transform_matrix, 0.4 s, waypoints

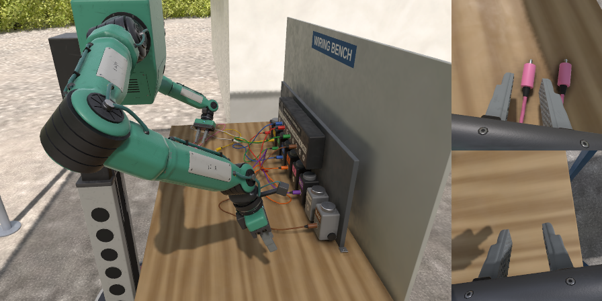R 431 -453 174, 42 0 -91, 0 -100 0, 36. L 243 509 33, -31 -63 -71, -90 44 1, 30. Base. Camera 280 -1105 755, 6 90 -44, 100 -7 -2
right matrix: 0.908 0.004 0.419 0.431 0.006 -1.000 -0.002 -0.453 0.419 0.004 -0.908 0.174; gripper: 0.036
left matrix: -0.301 -0.900 -0.315 0.243 -0.639 0.436 -0.634 0.509 0.708 0.010 -0.706 0.033; gripper: 0.030
base: 0.000 0.000 0.000

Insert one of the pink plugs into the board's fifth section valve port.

right matrix: 0.908 0.005 0.419 0.430 0.006 -1.000 -0.001 -0.453 0.419 0.003 -0.908 0.174
left matrix: -0.311 -0.893 -0.327 0.237 -0.633 0.451 -0.629 0.494 0.709 0.012 -0.705 0.017; gripper: 0.000
